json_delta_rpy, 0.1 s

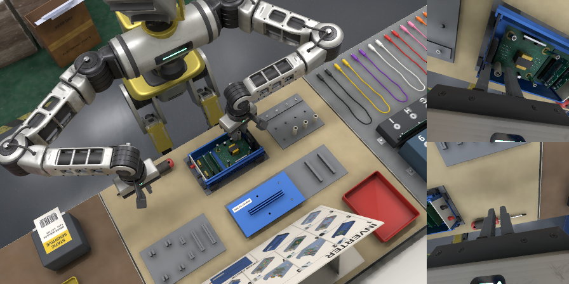R 368 -250 120, 0 0 -100, 5 -100 0, 11. L 312 88 54, 1 0 -100, 19 -98 0, 28. Base. Camera 835 -209 1155, -43 17 -89, 48 87 -7

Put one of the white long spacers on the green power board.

{"left": {"position": {"x": 0.0, "y": 0.1, "z": -0.3}}}
